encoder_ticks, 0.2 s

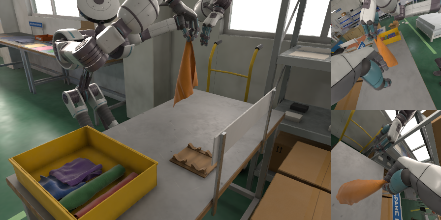R joints 125 21 -56 91 79 -88 -9, 761 68 1293, 32 -11 -94, 34 94 0, 0, tips 19 49 153, 28 63 155, 6 60 153. L joints 148 56 -97 83 135 -86 -41, 713 303 1243, -14 -4 -99, -26 96 0, 32, tips 21 -32 153, 30 -84 154, 6 -85 154. Torso joints 389. Base. Camera 1429 -954 1465, -57 71 -42, 78 63 1
3475,2286,1415,3084,2943,1048,1948,0,19,49,153,28,63,155,6,60,153,3733,2690,939,2990,3582,1075,1582,32,21,-32,153,30,-84,154,6,-85,154,389,0,0,2048

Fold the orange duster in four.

3463,2298,1421,3105,2938,1075,1877,0,25,77,141,29,42,145,7,53,149,3733,2690,939,2990,3582,1075,1582,32,21,-31,153,30,-84,154,6,-84,154,389,0,0,2048
